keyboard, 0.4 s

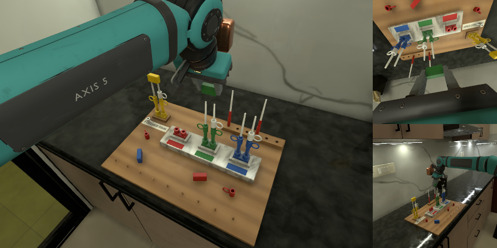R 38 326 433, 18 91 38, -90 -1 45, 39. Camera 587, -4 72 69, 100 6 0

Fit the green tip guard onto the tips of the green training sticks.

> d1 f1 s9 e1 x10
